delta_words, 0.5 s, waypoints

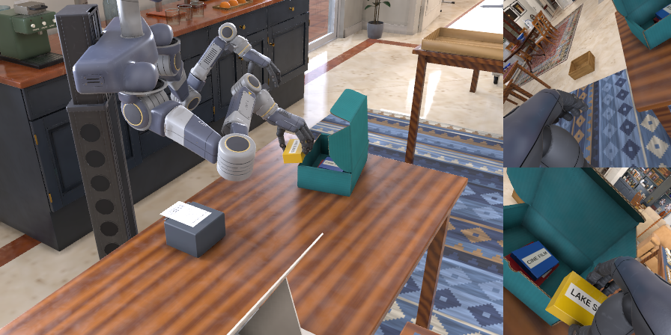R 117 702 1417, 16 99 -3, 96 -16 -22, 50, tips 15 14 124, 21 79 125, 4 79 125, -12 79 122, -27 79 110. L 26 675 1916, 10 99 -2, -97 10 22, 93, tips 15 7 124, 22 -101 125, 4 -101 125, -12 -100 122, -28 -100 105. Base. Camera 1596, -1 48 88, 100 3 0

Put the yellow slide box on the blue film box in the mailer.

R right 7 down 6 away 137 tipnear 1 ccw 4 tipright 2 close 15t501515498i500492499m500495499r500499500l500500500 L right 0 open 1i500500500m500500500r500500500l500500500 B500500500
